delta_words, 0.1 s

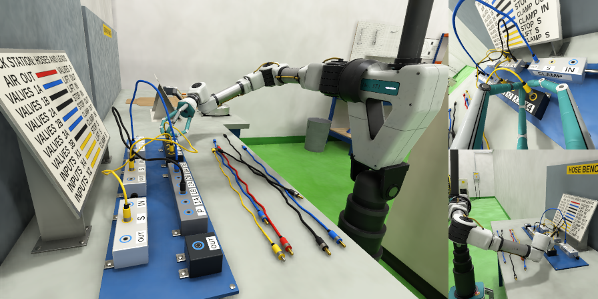R -191 269 867, -31 41 -86, -29 82 50, 6, tips 0 -6 197, 13 9 199, -6 1 197. Base. Camera 354, 2 35 94, 100 -6 0

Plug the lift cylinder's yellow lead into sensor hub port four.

R right 1 down 2 near 2 close 3t500511496i479485491m515496494 B500500500
